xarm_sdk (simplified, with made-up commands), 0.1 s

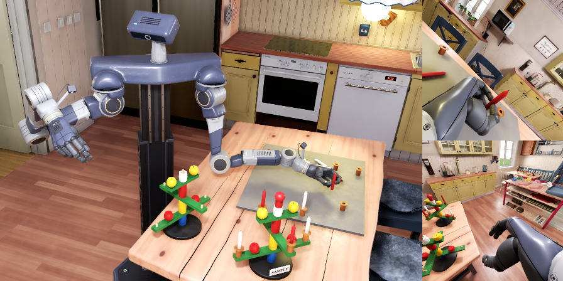R 460 -302 363, 0 58 -82, 100 0 0, 46, tips 15 16 125, 23 77 126, 6 78 126, -10 40 66, -21 39 59. L 414 664 85, 98 6 -21, 7 -100 4, 1, tips 17 -34 106, 18 -57 107, 7 -44 68, -10 -41 61, -21 -40 55. Base. Camera 1738 -255 1063, -85 24 -46, 25 97 4
right.set_servo_cartesian([459.9, -301.9, 362.6, 180.0, -35.2, 90.0])
right.set_gripper_position(408)
right.move_thumb(15.1, 16.4, 124.7)
right.move_index(23.4, 77.3, 125.6)
right.move_middle(6.2, 77.7, 125.7)
right.move_ring(-9.8, 40.3, 65.9)
right.move_little(-21.2, 38.9, 59.3)
left.set_servo_cartesian([413.9, 664.0, 84.5, 169.4, -77.8, 14.3])
left.set_gripper_position(12)
left.move_thumb(17.4, -34.2, 106.2)
left.move_index(18.5, -57.4, 107.1)
left.move_middle(6.8, -43.7, 68.1)
left.move_ring(-10.1, -41.3, 60.6)
left.move_little(-21.1, -39.7, 55.0)
base.move(0.0, 0.0, 0.0)

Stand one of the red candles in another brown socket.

right.set_servo_cartesian([459.8, -301.6, 362.7, 180.0, -35.2, 90.0])
right.set_gripper_position(409)
right.move_thumb(15.2, 16.2, 124.7)
right.move_middle(6.2, 77.3, 125.7)
right.move_ring(-9.9, 40.8, 65.4)
right.move_little(-21.0, 39.6, 58.5)
left.set_servo_cartesian([413.6, 665.6, 84.4, 170.8, -78.5, 14.2])
left.set_gripper_position(4)
left.move_thumb(17.6, -35.7, 105.7)
left.move_index(18.3, -54.8, 105.8)
left.move_middle(6.7, -43.8, 67.4)
left.move_ring(-10.2, -41.5, 60.6)
left.move_little(-20.6, -39.7, 55.1)
base.move(-0.1, 0.0, 0.0)
